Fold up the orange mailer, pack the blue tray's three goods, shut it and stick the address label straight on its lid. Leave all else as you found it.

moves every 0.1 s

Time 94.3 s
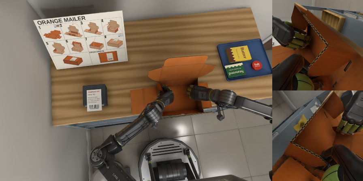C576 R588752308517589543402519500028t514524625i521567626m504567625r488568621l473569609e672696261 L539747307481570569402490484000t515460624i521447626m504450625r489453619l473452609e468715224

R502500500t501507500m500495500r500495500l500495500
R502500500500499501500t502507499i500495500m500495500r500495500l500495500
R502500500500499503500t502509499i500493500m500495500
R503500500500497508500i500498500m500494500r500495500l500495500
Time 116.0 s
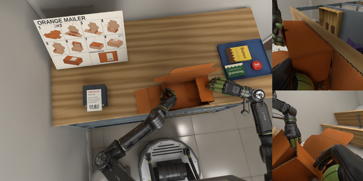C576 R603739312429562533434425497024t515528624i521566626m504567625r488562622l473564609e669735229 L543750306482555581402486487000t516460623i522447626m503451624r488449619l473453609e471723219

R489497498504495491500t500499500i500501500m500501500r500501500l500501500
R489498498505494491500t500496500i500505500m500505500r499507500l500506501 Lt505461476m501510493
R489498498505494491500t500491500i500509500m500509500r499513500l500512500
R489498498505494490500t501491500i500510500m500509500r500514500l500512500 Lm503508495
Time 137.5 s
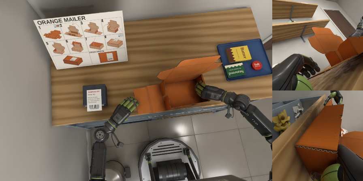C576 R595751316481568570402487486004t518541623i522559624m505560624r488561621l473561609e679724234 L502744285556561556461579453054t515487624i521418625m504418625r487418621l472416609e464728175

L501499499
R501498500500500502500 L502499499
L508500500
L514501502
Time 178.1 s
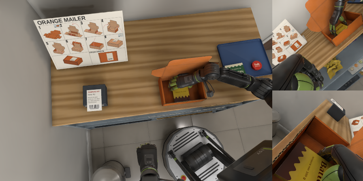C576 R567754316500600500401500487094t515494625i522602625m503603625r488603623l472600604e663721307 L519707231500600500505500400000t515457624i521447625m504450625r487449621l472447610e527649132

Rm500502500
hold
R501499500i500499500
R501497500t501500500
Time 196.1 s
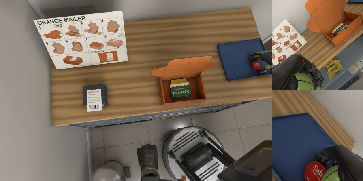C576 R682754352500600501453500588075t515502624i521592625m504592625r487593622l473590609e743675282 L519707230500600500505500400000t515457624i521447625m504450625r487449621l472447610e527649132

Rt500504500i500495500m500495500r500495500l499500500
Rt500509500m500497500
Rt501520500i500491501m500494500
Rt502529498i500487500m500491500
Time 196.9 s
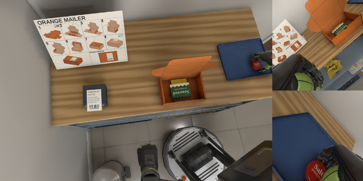C576 R682754351500600500453501588051t515515625i521581625m504582625r487578622l473580610e743675282 L519707230500600500505500400000t515457624i521447625m504450625r487449621l472447610e527649132

Rt500500499i500498500m500499500
Rt500503500i500498500
Rt500505500i500496500
Rt500507500
Rt501514499i500492500m500497500
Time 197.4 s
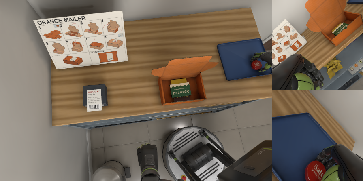C576 R682754352500600500453500588052t515514624i521581625m504582625r487576622l473578609e743675282 L519707230500600500505500400000t515457624i521447625m504450625r487449621l472447610e527649132

Rt502522496i499488498m500495499
Rt502526495i499486498m500493499
Rt502527494i499484498m500492499r500498500l499498500
R500498501
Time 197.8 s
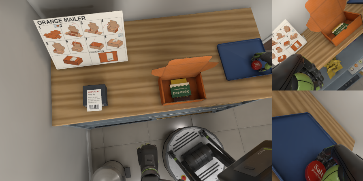C576 R682754351500600500453500588050t515516624i521580625m504581625r487575622l472577609e743675282 L519707230500600500505500400000t515457624i521447625m504450625r487449621l472447610e527649132

R500492501
R500483501
R500474500
R500476499t502524495
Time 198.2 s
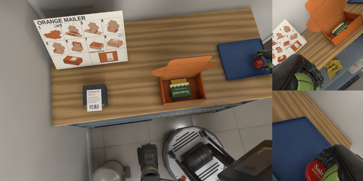C576 R682746352500600500453500588050t515516624i521581626m504582625r487574622l472576609e745674280 L519707231500600500505500400000t515457624i521447625m504450625r487449621l472447610e527649132

R500488499
Rt501523496i499484498
Rt501522496
Ri499485498
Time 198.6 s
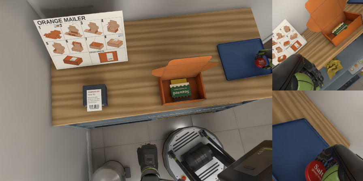C576 R682744352500600500453500588050t515516624i521581626m504581625r487574622l472576609e745674279 L519707231500600500505500400000t515457624i521447625m504450625r487449621l472447610e527649132

Rt501521496
R499499500i500486498m501493499
hold
hold
hold
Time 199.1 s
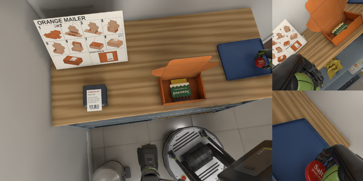C576 R682744352500600500453500588050t515516624i521581626m504581625r487574622l472576609e745674279 L519707231500600500505500400000t515457624i521447625m504450625r487449621l472447610e527649132

R498478499t502520496
R494458496e503502492
R482460487e501504495
R468473477
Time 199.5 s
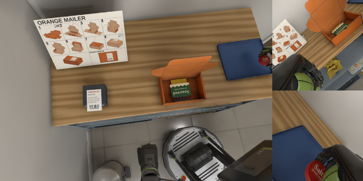C576 R678732349500600500453500588050t515516624i522580626m504581625r487574622l472576609e746675277 L519707231500600500505500400000t515457624i521447625m504450625r487449621l472447610e527649132

R459486473t502522496
R457495472
R457499471
R457500471
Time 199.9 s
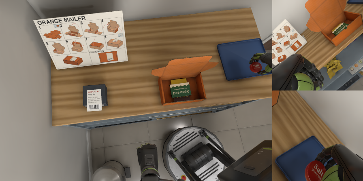C576 R660728337500600501453499588050t515516624i522581626m504581625r487574622l472576609e742674285 L519707231500600500505500400000t515457624i521447625m504450625r487449621l472447610e527649132

R457500471499500500500
R456500471
R455500475
R453499479e455497546
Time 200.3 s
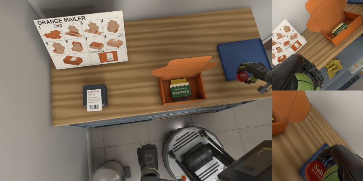C576 R641728324500600500453500588050t515516624i522581626m504581625r487574622l472576609e729674301 L519707231500600500505500400000t515457624i521447625m504450625r487449621l472447610e527649132

R453499479e447496544
R453499478e442498539
R453500479e438499533
R453499483e438499527
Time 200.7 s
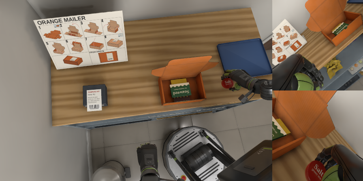C576 R620728315500600500453500589050t515516624i522581626m504581625r487574622l472576609e704673318 L519707231500600500505500400000t515457624i521447625m504450625r487449621l472447610e527649132

R451499489e439499520
R450499493e438500513
R449499495e442500508
R449499496500499500500
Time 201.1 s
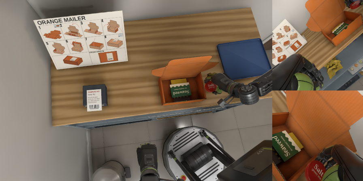C576 R597728311500600500453500589050t515516624i522581626m504581625r487574622l472576609e677673324 L519707231500600500505500400000t515457624i521447625m504450625r487449621l472447610e527649132

R450501498
R450502501
R451505505500500501500
R455506507e462502492
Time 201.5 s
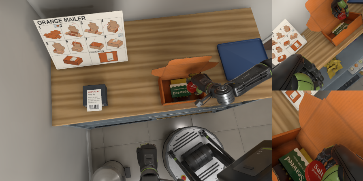C576 R574730311501600500453501588050t515516624i522581626m504581625r487574622l472576609e655675322 L519707231500600500505500400000t515457624i521447625m504450625r487449621l472447610e527649132

R473504506e477501494
hold
hold
hold
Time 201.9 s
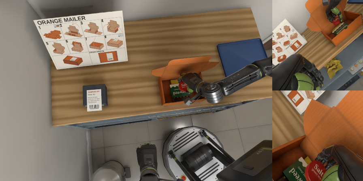C576 R567731312500600500453500588050t515516624i522581626m504581625r487574622l472576609e649675321 L519707231500600500505500400000t515457624i521447625m504450625r487449621l472447610e528649132

hold
Rt503522496i499486498m500492498
hold
hold
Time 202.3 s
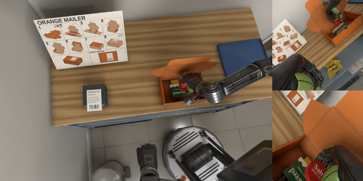C576 R567731313500600500453500588050t516516624i521581626m504581625r487574622l472576609e650675321 L519707231500600500505500400000t515457624i521447625m504450625r487449621l472447610e527649132

hold
R503504500
R502511500500501500500
R502518499
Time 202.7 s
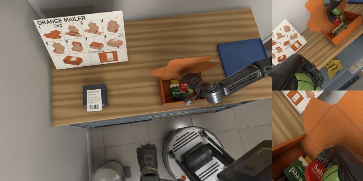C576 R567734313500600500453500588050t516516624i521581626m504581625r487574622l472576609e650677321 L519707231500600500505500400000t515457624i521447625m504450625r487449621l472447610e527649132

R501521499
R501522500
R501522500t501520496i499487498
R502519500t500518497i499489499m501494499e497508498
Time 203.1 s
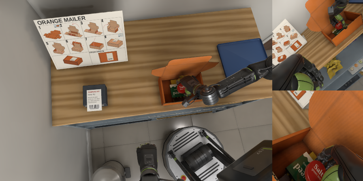C576 R567744313500600500454500589050t516516624i521580626m504581625r487574622l472576609e649683320 L519707231500600500505500400000t515457624i521447625m504450625r487449621l472447610e527649132

R502513499t500513498i499492499m501496499
R501506500t500504500i500497500m500498500
Rt500499500i500501500m500501500r500501500l500501500
Rt501497500i500503500m500503500r500504500l500504500
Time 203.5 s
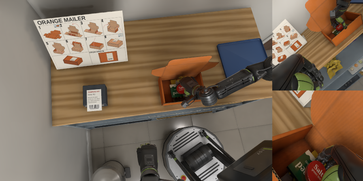C576 R567747313500600501454499589052t516514624i521581625m504581625r487574622l472577609e649683320 L519707230500600500505500400000t515457624i521447625m504450625r487449621l472447610e527649132

Rt501496500i500505500m500505500r500506500l500506500
hold
Rt500497500i500504500m500504500
Rt500496500i500504500m500501500
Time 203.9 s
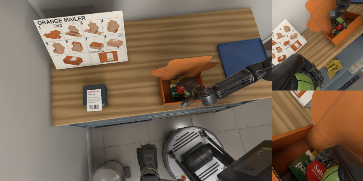C576 R567747313500600501453499588059t516512624i521584625m504587625r487580622l472582609e649684320 L519707231500600500505500400000t515457624i521447625m504450625r487449621l472447610e527649132

Ri501504500m500498500
Ri501504500
Rt500491500i501508500m500503500r500509500l500507500
Rt499490500i500509500l500508500
Ri500505500
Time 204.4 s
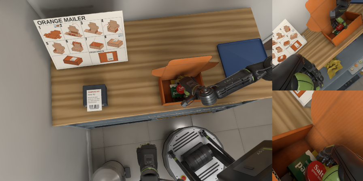C576 R567747313500600500454500589072t516504624i522593625m504588625r487588622l472590609e649684320 L519707231500600500505500400000t515457624i521447625m504450625r487449621l472447610e527649132

Ri499497500l500502500
R502498499t499501500i499499500m500499500r500497500l500498500
R502496499t500511500i500497500m500498500l500497500
R502491499
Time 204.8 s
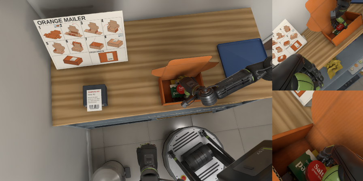C576 R567747313500600500453500589068t515507624i521591625m504587625r487586622l473585610e649684320 L519707231500600500505500400000t515457624i521447625m504450625r487449621l472447610e527649132

R502474499t500509500i500496500r500503500l500505499
R504457500t500496500i500498500m500502500
R516455499e515474506
R531464497t500504500i500494500m500494500r500494500l499498500e525478507
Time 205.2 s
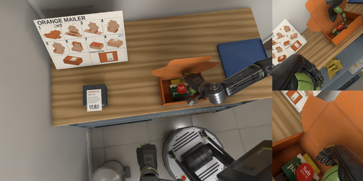C576 R572731312500600500454500589067t515507624i521588625m504588625r487589622l473588609e652676321 L518707231500600500505500400000t515457624i521447625m504450625r487449621l472447610e527649132

R543475496i500488500m500488500r500488500l499490500e536484507
R549483497499500501500t500504500i500498500m500499500r500494500l499497499
R551487498497499504500t500510499i500495500m500499500r500495500l500497498
R552487500495498507500t500503500i500496500m500496500r500497500l500499499
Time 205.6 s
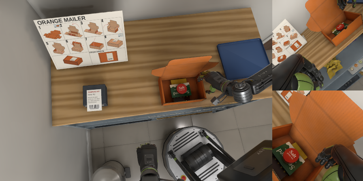C576 R592723311495600497453500588049t515517624i521580625m504582625r487579622l473581609e672671324 L519707231500600500505500400000t515457624i521447625m504450625r487449621l472447610e527648132

R552485504493498510500t500503500m500495500l500497500
R551483507491498513500t500499500i500499500m500499500
R550481509490497514500t500509499i500496500m500499500
R547481512491497513500t500499500i500499500m500500501
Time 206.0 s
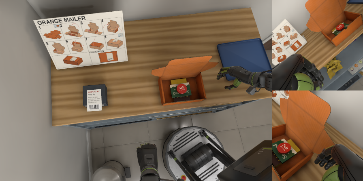C576 R613716315477596484449502586041t515521624i521575625m504578625r487577622l473579609e709673316 L519707231500600500505500400000t515457624i521447625m504450625r487449621l472447610e527648132

R537481522491497513500t500506500i500496500m500497500
R524482532490497513500t500496501i500501500m500498500
R503486540491498514500
R484491544491498514500
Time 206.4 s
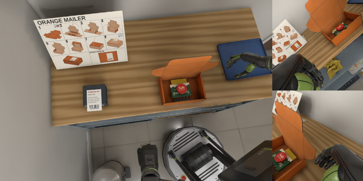C576 R619709328459586469445504583043t515518625i521576625m504576625r487577622l473579609e727673303 L519707230500600500505500400000t515457624i521447625m504450625r487449621l472447610e527648132

R475494546491498514500i500501500
R474495546491498514500e477503520
R475495544491498514500
R476494543492498513500
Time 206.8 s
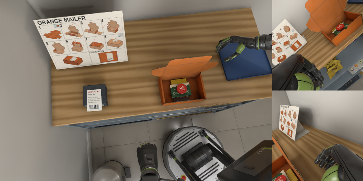C576 R607706348444570456441504581044t515518625i521576625m504576625r487577622l473579609e717675311 L519707231500600500505500400000t515457624i521447625m504450625r487449621l472447610e527649132

R476494543492498513500
R477495540492498513500
R485498524495499508500
R495499507499500503500
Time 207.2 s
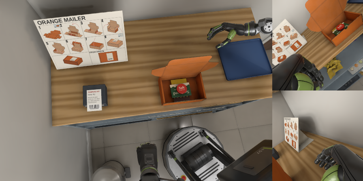C576 R598705362437557448438503579044t515518625i521576625m504576625r487577622l473579609e702682318 L519707231500600500505500400000t515457624i521447625m504450625r487449621l472447610e527649132

hold
hold
hold
hold
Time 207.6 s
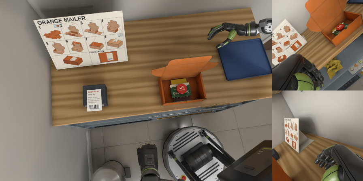C576 R599704361436557449439502579044t515518625i521576625m504576625r487577622l473579609e702682318 L519707231500600500505500400000t515457624i521447625m504450625r487449621l472447610e528649132

B500503497
B500511487
B500523474
R498497496500500500500 B500535461
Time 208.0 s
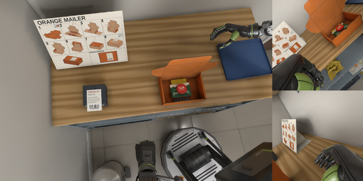C576 R602705360433557452443503582044t515518625i521576625m504576625r487577622l473579609e702682313 L516707234500600500499500400000t515457624i521447625m504450625r487449621l472447610e520649134

B500544450
B501551442
B501556437
B501557435
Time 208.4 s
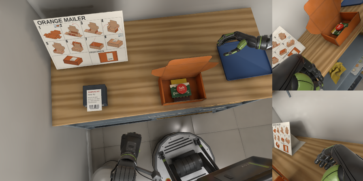C576 R609704350426557465459502591044t515518625i521576625m504576625r487577622l473579609e701682288 L501707242500600500481500402000t515457624i521447625m504450625r487449621l472447610e491649143

B502555437
B502551441
B501545449
B500536459
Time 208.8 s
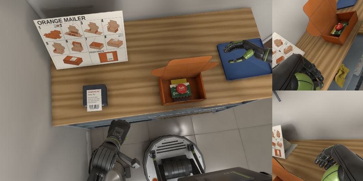C576 R615704342421557478475503597044t515518625i521576625m504576625r487577622l473579609e695682263 L490707254500600500465500406000t515457624i521447625m504450625r487449621l472447610e462649159

R503500500 B500525471
B500514484
hold
hold
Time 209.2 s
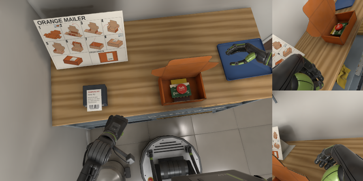C576 R617704340420557481479503598044t515518625i521576625m504576625r487577622l473579609e692682256 L488707257500600500461500408000t515457624i521447625m504450625r487449621l472447610e453649165

hold
hold
hold
hold
